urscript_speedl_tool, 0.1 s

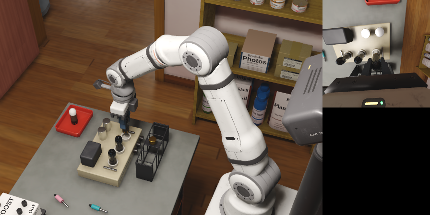R -123 1195 1057, 0 100 -1, 31 1 95, 24. Base. Camera 2162, 0 73 69, 100 0 0

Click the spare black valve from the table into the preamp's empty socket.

speedl(in_tool([0.001, 0.000, 0.071, 0.00, 0.00, 0.00]), a=5)
rq_move(255)
set_base([0.000, 0.000, 0.00])
